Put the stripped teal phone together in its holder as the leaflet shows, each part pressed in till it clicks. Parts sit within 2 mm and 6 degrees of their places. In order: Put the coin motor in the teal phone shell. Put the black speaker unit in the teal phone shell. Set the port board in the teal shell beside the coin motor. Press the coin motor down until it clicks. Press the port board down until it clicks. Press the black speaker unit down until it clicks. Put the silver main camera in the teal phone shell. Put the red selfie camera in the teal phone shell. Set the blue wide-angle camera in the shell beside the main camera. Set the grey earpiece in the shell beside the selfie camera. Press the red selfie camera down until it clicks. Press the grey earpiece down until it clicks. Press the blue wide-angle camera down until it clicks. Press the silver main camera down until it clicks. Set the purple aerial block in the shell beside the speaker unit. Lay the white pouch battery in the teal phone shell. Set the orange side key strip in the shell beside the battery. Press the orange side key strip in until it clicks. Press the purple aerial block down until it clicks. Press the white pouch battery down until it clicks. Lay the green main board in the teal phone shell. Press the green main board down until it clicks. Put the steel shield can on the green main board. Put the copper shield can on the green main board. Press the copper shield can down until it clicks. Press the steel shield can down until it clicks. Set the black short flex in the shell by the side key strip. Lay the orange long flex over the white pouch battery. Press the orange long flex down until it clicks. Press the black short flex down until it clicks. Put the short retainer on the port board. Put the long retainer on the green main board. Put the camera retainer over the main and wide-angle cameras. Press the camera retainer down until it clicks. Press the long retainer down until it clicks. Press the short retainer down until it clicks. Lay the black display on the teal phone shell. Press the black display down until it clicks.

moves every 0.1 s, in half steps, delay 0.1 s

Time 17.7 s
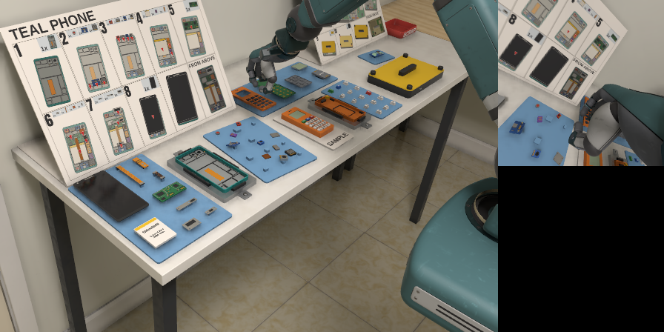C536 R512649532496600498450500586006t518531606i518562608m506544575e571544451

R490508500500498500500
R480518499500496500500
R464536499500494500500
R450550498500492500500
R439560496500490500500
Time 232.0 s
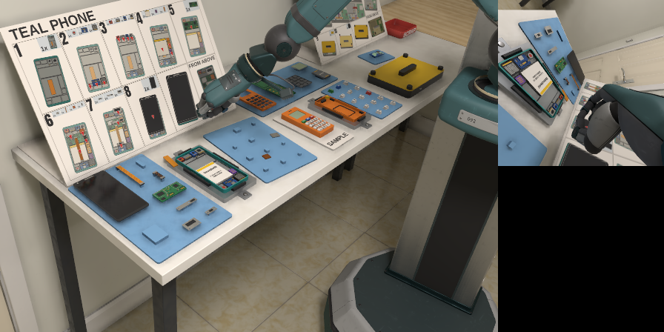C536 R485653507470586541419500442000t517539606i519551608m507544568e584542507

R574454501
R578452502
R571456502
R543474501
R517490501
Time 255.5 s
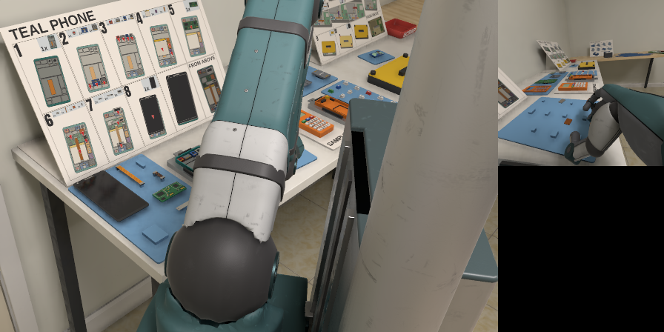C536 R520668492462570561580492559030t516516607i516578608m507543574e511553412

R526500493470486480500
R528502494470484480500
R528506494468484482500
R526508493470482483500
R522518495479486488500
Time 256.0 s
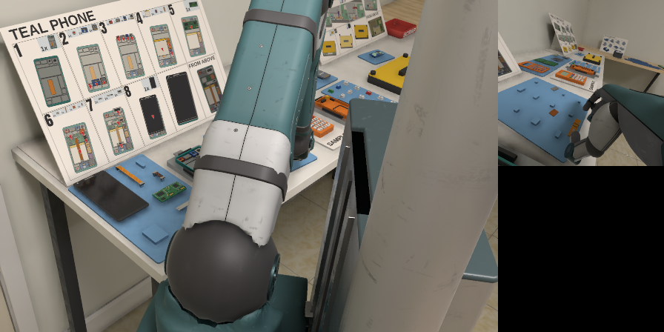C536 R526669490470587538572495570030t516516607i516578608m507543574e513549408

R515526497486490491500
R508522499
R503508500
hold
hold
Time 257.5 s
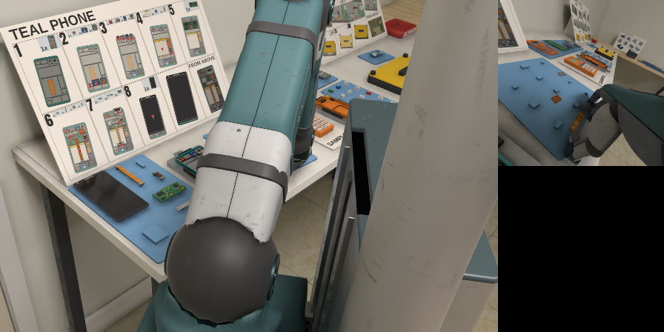C536 R527680493474594521562500578030t516516607i516578608m507543574e514556413

Rt500504499
Rt501505500i501495500
Rt500505500i500495500
Ri500495500
Rt500503500i500498500
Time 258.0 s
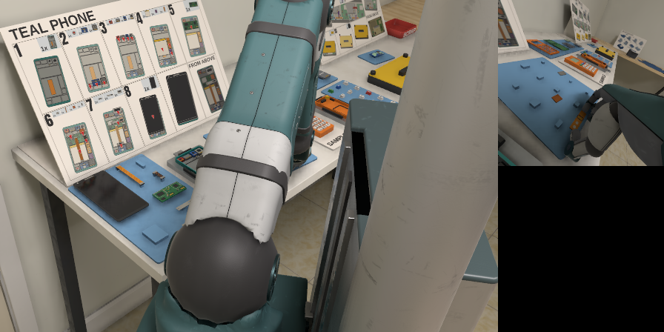C536 R527680492474594521562500578025t517518606i517573608m507543574e514556413

Rt499502500
Rt500503499i501497499m500500497
hold
R502504501t500504499i501496499m500500497
R502502501t499504499m500500497
R502500501
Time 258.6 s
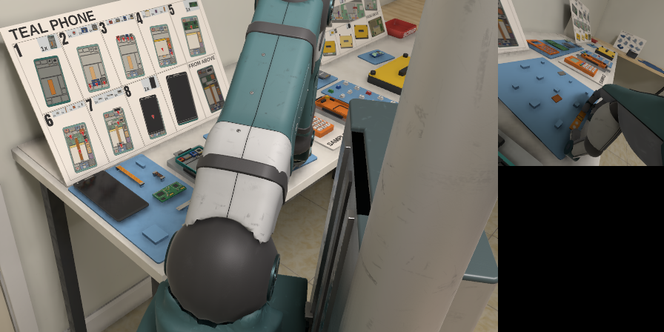C536 R527680493474594521562500578024t517519607i517573608m507543571e514556413

Rm500500497
R500496500
R500492500t500503499m500500497
R500484500t500502499i500497499m500501498
R500476500m500501500
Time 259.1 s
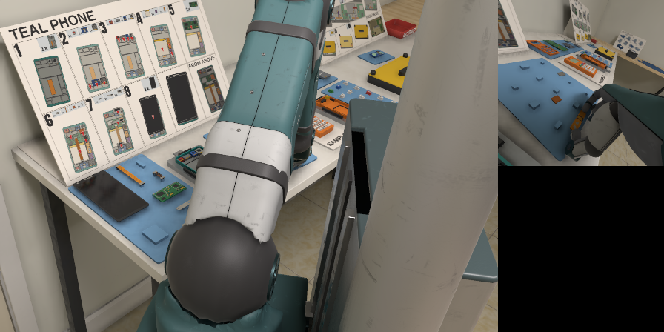C536 R527679493474594521562500578024t516519607i517573608m507543567e514556413

R500466500
R498456499m500500502
R500444500
R500440500
R500460500
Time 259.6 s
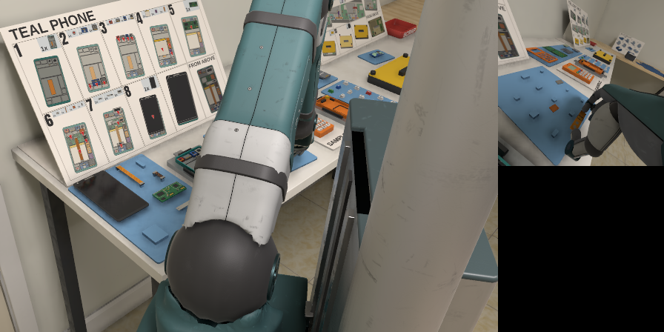C536 R527670493474594521562500578024t516519607i517573608m507544568e513549408

R498484499
hold
hold
hold
B497500502
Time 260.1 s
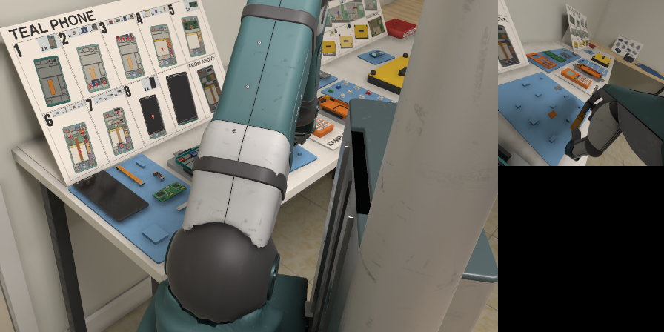C536 R527664493474594521562500578024t516519607i517573608m507544568e512546405

B492500507
R500500500 B486500512
B480500515
B475500519
B469500524
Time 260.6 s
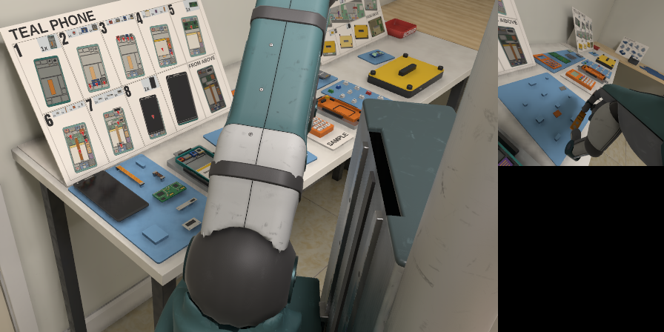C536 R525664493473594519558500582024t516519607i517573608m507544568e514546405

R500500500 B464500528
B458500533
B454499540
B449499547
R497500500 B444499552
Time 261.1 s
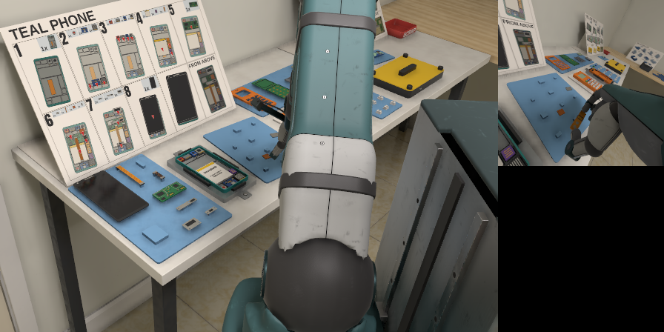C536 R524664492470594515546500589024t516519607i517573608m507544568e525546404

B440498555
B437498562
B434497566
B431497570
B428496574
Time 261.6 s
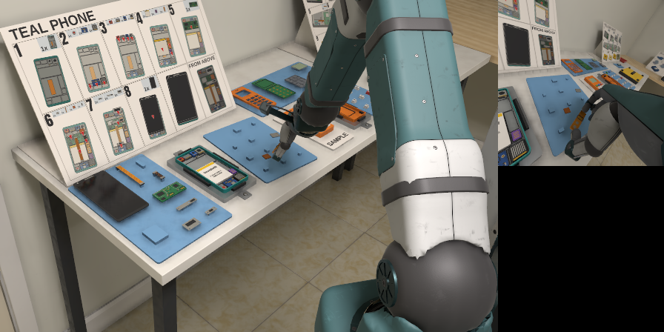C536 R523664491468594509525500597024t516519607i517573608m507544568e543546405

B426496576
B424495578
B423495579
R498500499 B421495580
B422495579
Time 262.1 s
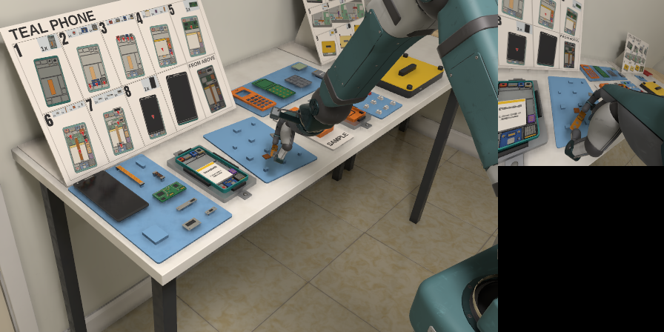C536 R521664489466594499498500600024t516519607i517573608m507544568e563546412

B421494581
B422494580
B423494577
B424495575
B426495574
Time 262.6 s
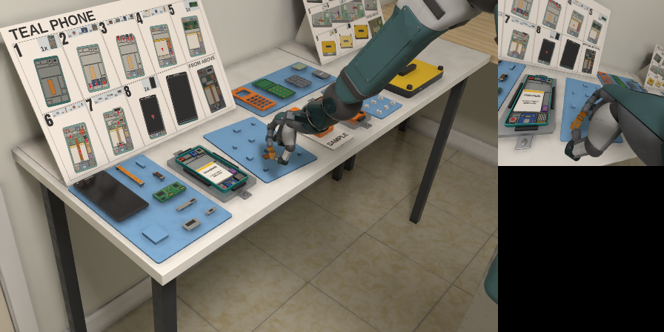C536 R519664486468594490470500595024t516519607i517573608m507544568e582546424

B428495572
B431495570
B434495565
B438496562
B442496557
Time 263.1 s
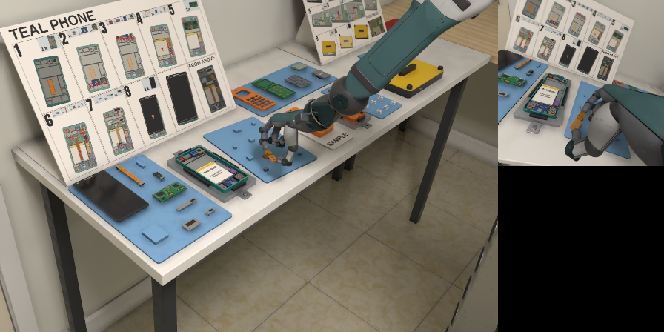C536 R519664484471594482447500585024t516519607i517573608m507544568e595546439

B445497553
B450497550
R499500502 B454497545
B460498539
B465498532
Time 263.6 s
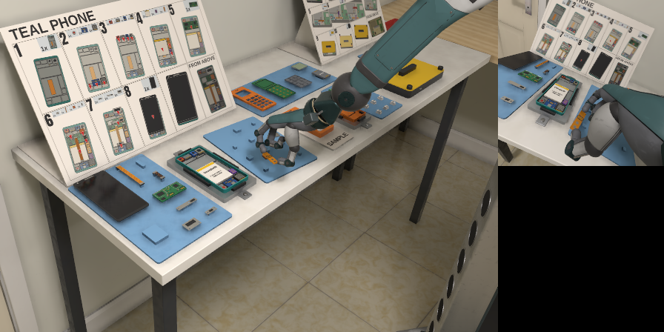C536 R518664482475594477432500574024t516519607i517573608m507544568e602546452

R502500501 B471498527
B476499521
B482499514
R500500500 B488499510
Rt501501500 B494499505
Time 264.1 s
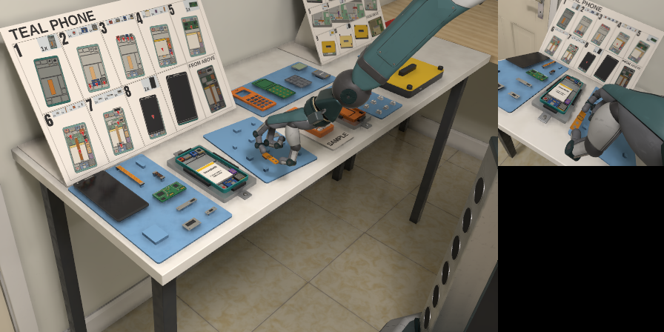C536 R519664482477594475426500568024t516519607i517573608m507544568e605546460

hold
hold
hold
R497500500 B500500500
R483502504501498498500
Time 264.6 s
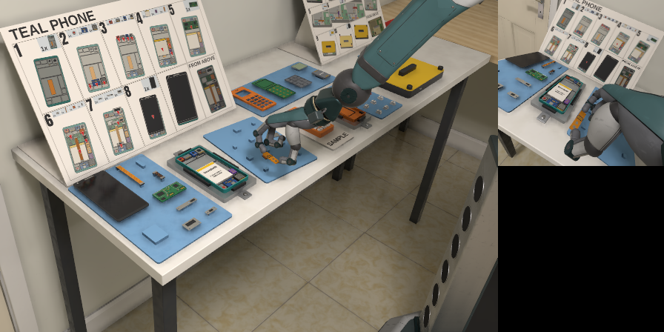C536 R519664482477594475426500568024t517519607i517573608m507544568e605546462

R466506511503496497500
R442512517505492497500
R424516523507490495500
R412518526507490495500
R412518526507490495500
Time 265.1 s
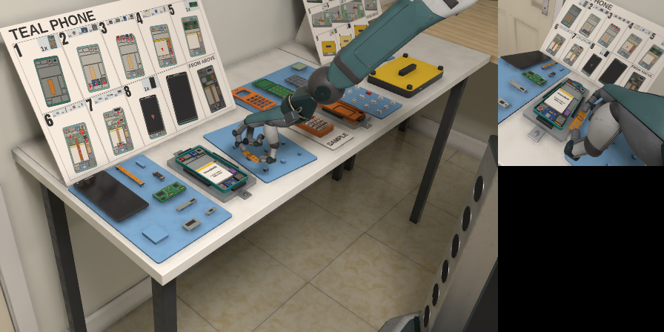C536 R506667487482596478423500563024t517519607i517573608m507544568e600553463

R428520521505492497500
R449522518504494498500t500502499i500496499
R474522510503496500500t500503499i500495499m500500499
R491520505t500504499m500500498
R499512502t500503499i501496499m500500499
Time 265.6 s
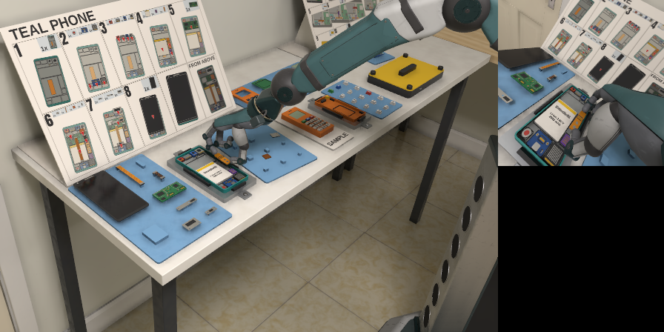C536 R492673491487597480419501559024t517519607i516573608m507544567e591568466

R502506501
Rm500500501
hold
R500500500
R499504502503498500500
R499508502504496498500
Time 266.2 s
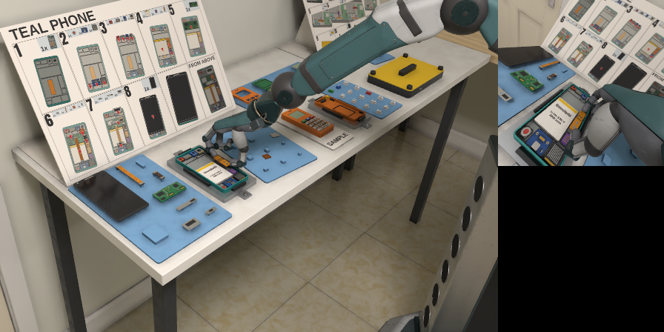C536 R492674491486597480419500559024t517519607i517573608m507544567e591569466

R499508502504496498500
R500504500
R500502500
R500502500500500500500t500502500i500497499
Rt500501500i500499500
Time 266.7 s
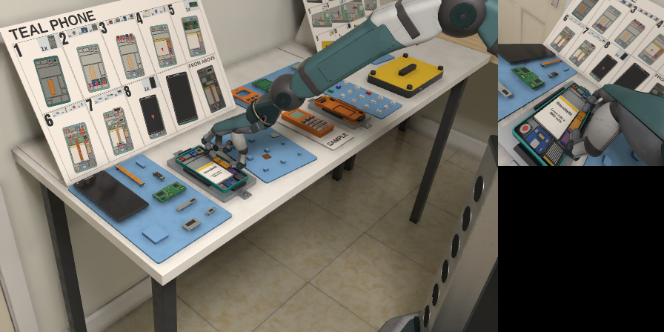C536 R492676491487598482418500557024t517519607i517573608m507544567e590570466

Rt500499500i500501500
Rt499497501i500504500
Rt499495502i500505500
Rt499496502
hold
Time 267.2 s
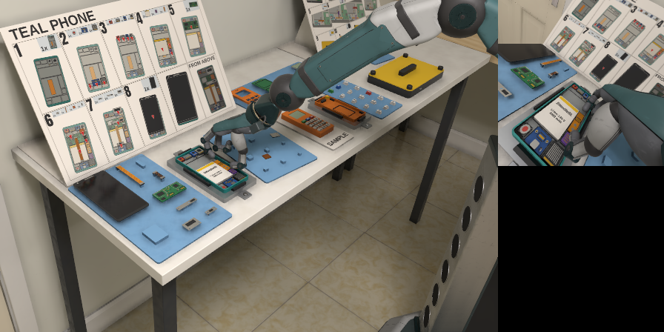C536 R492676491487598482418500557029t517516608i517577608m507544567e590570466

Rt499498501
R501500498
R501494498
R503486500
R506472502
R512462505500502500500t500501498m500500503
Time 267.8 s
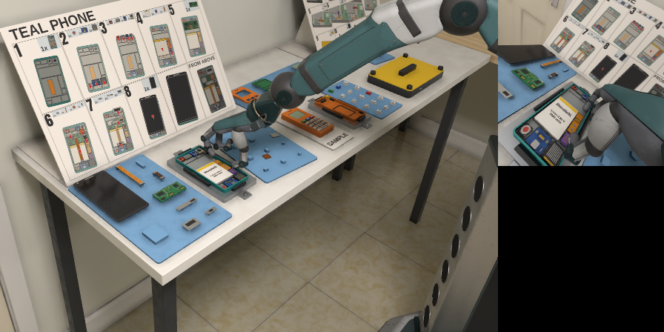C536 R493674491488598482418500557032t516514610i517578608m507544567e591569466

R519456505t500502498m500499505
R521456507500502500500i499500499m500499505
R515470504m500500504
Rt500500499
hold
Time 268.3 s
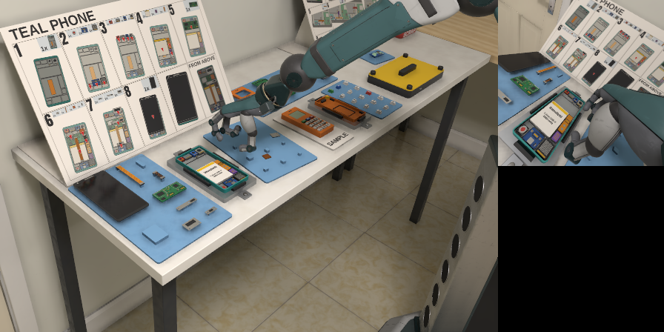C536 R496665492487598482418500558029t516516608i516578608m507543573e595561465

hold
Ri500501500
Rt514507504i500508504m499500505
Rt538525502i501530507m498510532
Rt551546491i504548501m497553551
Rt540561475i509550489m498597530
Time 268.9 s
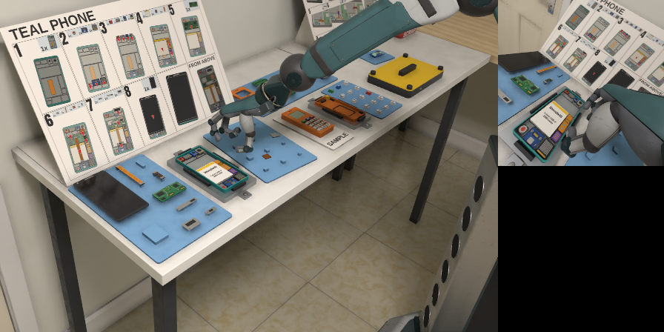C536 R496665492487598482418500558028t531523611i516589613m506543583e595561466

Rt509563466i508535484m500598495
Rt489546473i507515489m501561476
Rt487526482m501514491
Rt492508496i503498502m500492506
Rt494494509i503491508m500450522
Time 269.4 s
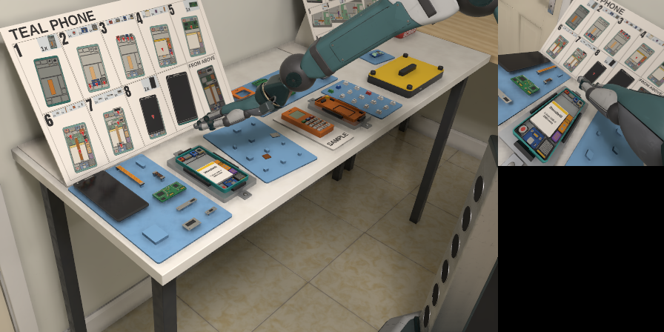C536 R496665492487598482418500558030t562600575i526640600m504650605e595561466

Rt488485518i502479517m501406498
Rt479480517i502474517m501407457
Rt478484510m500442442
Rt484493503i500488506
Rt493497499
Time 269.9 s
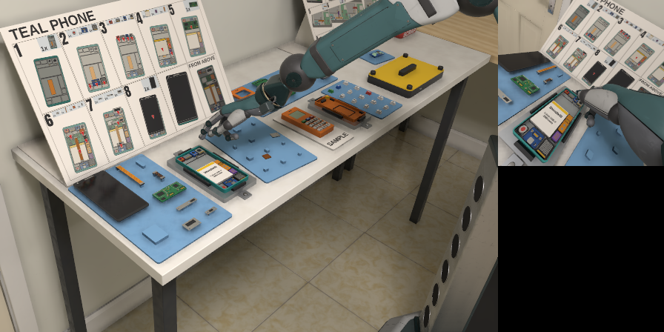C536 R496665492487598482418500558000t540583593i529615619m505541582e595561466

Rt499497502m500500493
R503500500t500496501m500501495
R514502496507492501500
R525506492514482501500t499499500
R533510488520476501500
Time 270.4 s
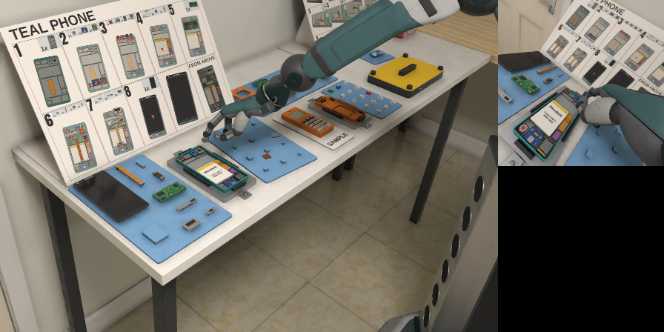C536 R497665492487598483417499556000t533578594i529610621m505540565e596560465

R537512486521476499500
R538512485523476501500
R535514485523476501500
R527522489517482501500
R516530493510490500500
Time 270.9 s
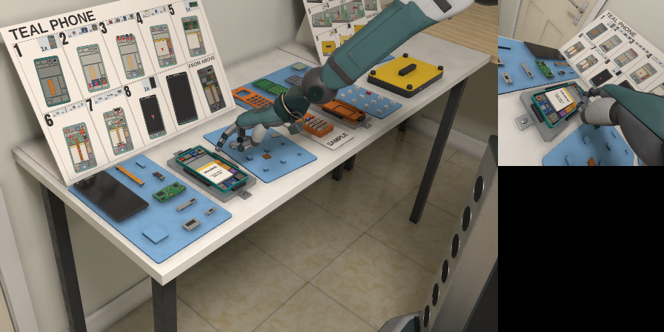C536 R506668490488599500407489536000t533578594i529610621m505541564e598555464

R508532496504496498500
R503526500501498498500
R500518500
R500512500
R501514498
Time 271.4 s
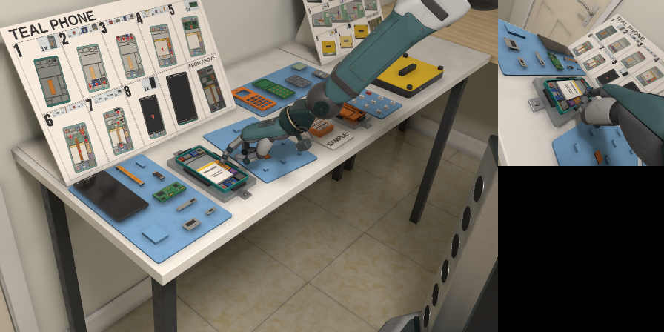C536 R509675489489599504406488531000t533578594i529610621m505541564e596558464

R504520498
R506524499
R506528499
R506532499
R506532502i499495502
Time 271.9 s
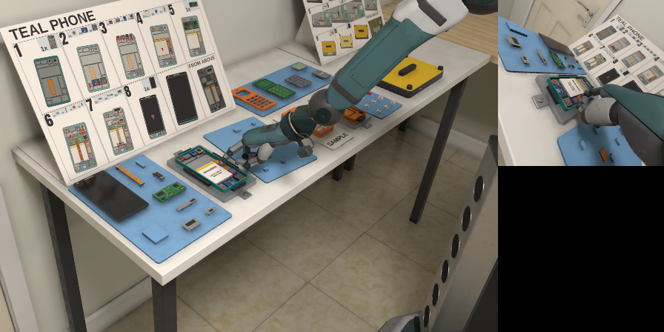C536 R509677488486599504406485531000t533578594i529614619m505541564e595560464

R505534504
R503534505i500491504
R502532504i500489505
R501528506i500487505
R498516506
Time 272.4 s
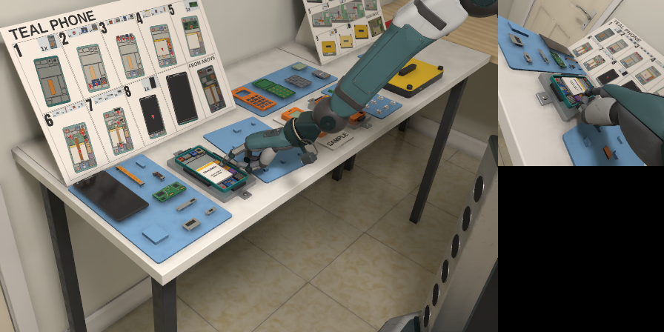C536 R510679488482598505407481531000t533578594i529618618m505541564e595561464

R495502509i500486506
R494490508i500485506
R495482506
R499476504
R502474504i499492502
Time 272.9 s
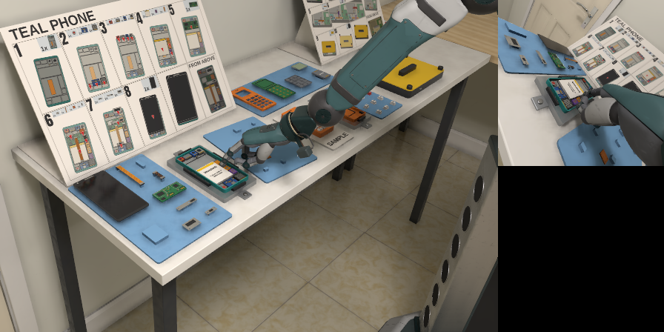C536 R508676489486599504406485531000t533578594i529609622m505541564e596559464

R500482503i500498500
Ri500506498
Ri500508497
Ri500507498
R503500500
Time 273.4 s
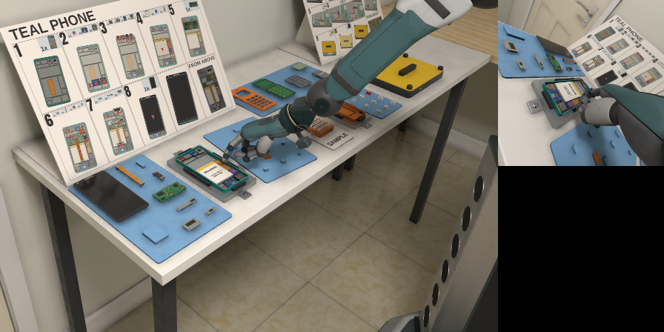C536 R509673489488599504406488531000t533578594i529606623m505541564e597557464

R510498490
R520498482500498500500
R525498479
R525500479500498500500
R518506484500498500500
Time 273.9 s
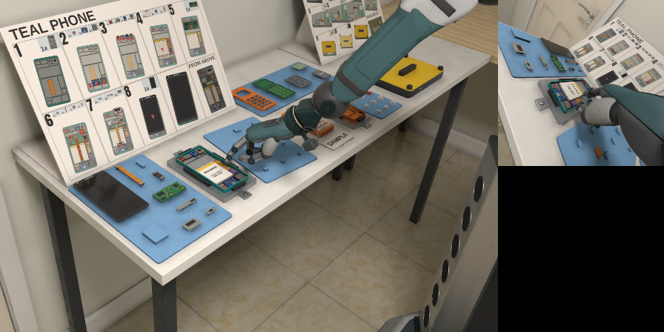C536 R512672486488599504405488530000t533578594i529610622m505541564e598554463

R513510490
R505512497
R501512498
R501516498
R504520498
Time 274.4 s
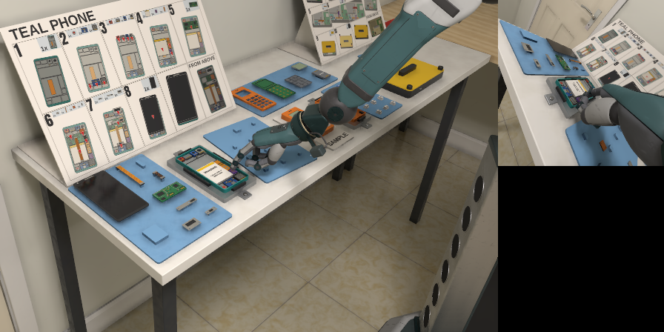C536 R515675484488599504405488529000t533578594i529610622m505541564e598554462

R506522499
R506526499
R506530499
R506532499i500495502
R504532501
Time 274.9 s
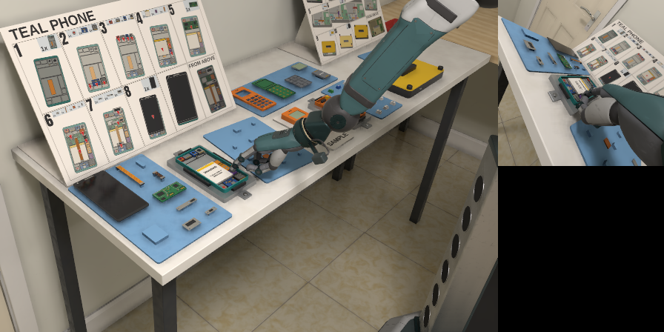C536 R515677484485599504406485529000t533578594i529616619m505541564e597556462

R504532501
Ri501492503
R502526504i501490504
R499512504i501488505
R496500505i501486506
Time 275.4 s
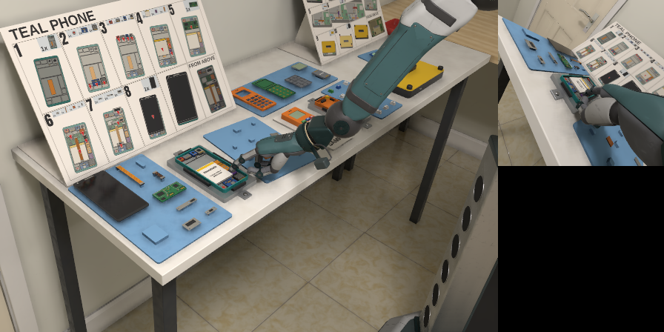C536 R516679483482598505406482530000t533578594i529619617m505541564e596557463

R493488505i501486506
R495480503i501488505
R497476503i500488505
R499474502i499490503
R500482503i499501500
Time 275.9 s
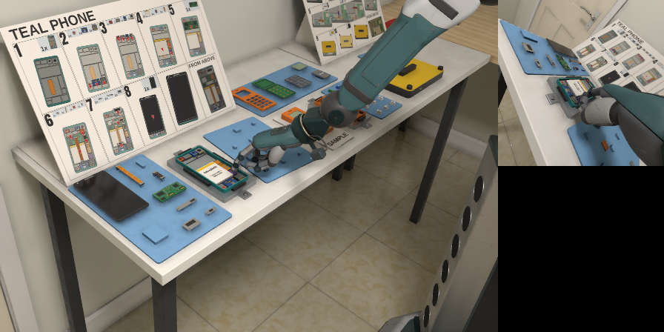C536 R515675484487599504405487529000t533578594i530605623m505541564e598554462

R500492500i500507498
R500498500i500508497
Ri500505498
R497500500
R484500497500498500500
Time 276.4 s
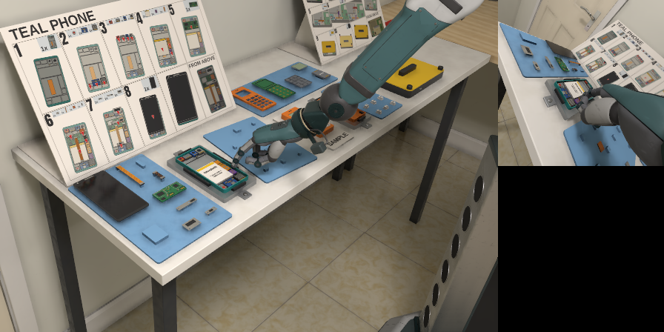C536 R515672484488599504405488529000t533578594i529609622m505541564e599553462

R469500493
R461500491500496500500
R459500490500496500500
R467504493
R478508495
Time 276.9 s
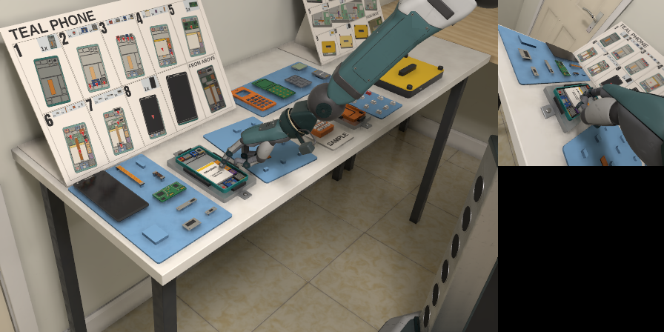C536 R507672482489599503404488527000t533578594i529610621m505541564e597556461

R490512497
R496512499
R501518498
R504522498
R506522499
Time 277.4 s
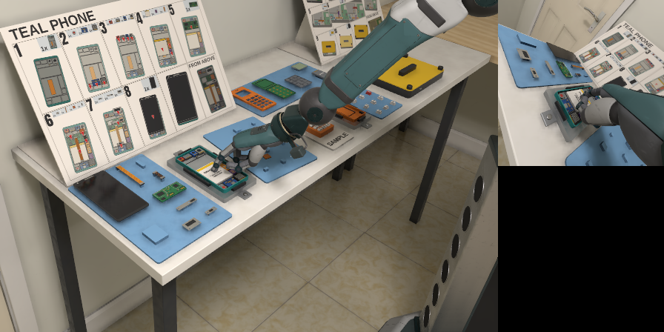C536 R504675482488599503404488527000t533578594i529610621m505541564e594560461

R506526499
R506530499i500497501
R506534499
R504534501
R504534501i500491504
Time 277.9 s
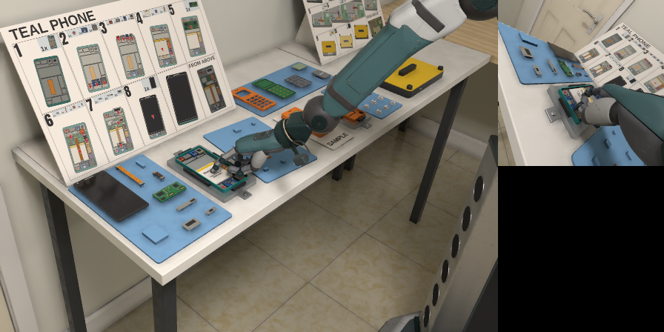C536 R505678481484599504405484527000t533578594i529616618m505541564e594561461

Ri500489505
R503528503i500488506
R499516504i500486506
R496502505i501485506
R495492506
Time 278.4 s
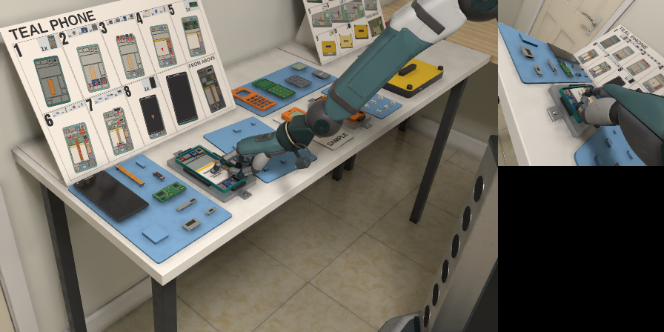C536 R505678481482598504405482527000t533578594i528617619m505541564e593561461

R496484505i501487505
R499476502i500489504
R502474501
R502482501i500501499
Ri500506498
